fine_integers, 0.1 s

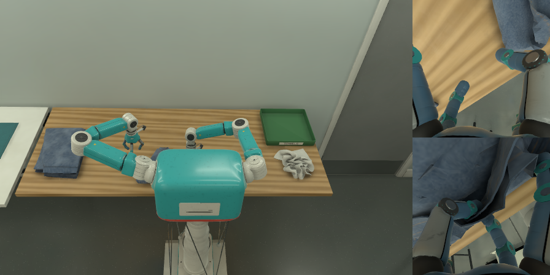R 306 39 58, -34 -1 -94, -94 0 34, 0, tips 0 -7 121, 76 0 122, 0 4 118, -85 0 117. L 343 372 181, 0 1 -100, 0 -100 -1, 50, tips 0 31 123, 95 0 109, 0 -32 123, -93 0 112. Base. Camera -1010 53 1643, 70 -5 -71, -3 -100 4
30616,3887,5792,20254,-20335,-3502,0,0,-748,12053,7589,0,12167,0,395,11814,-8520,0,11741,34328,37156,18066,-31328,3,6,4981,0,3132,12299,9548,0,10928,0,-3189,12316,-9260,0,11173,0,0,0

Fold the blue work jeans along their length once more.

30782,3773,6264,20152,-20446,-3349,0,0,1682,10004,7509,0,12201,0,-2568,8862,-8585,0,11701,34330,37158,18063,-31328,3,6,4957,0,3141,12297,9662,0,10862,0,-3158,12309,-9608,0,10839,16,-1,3
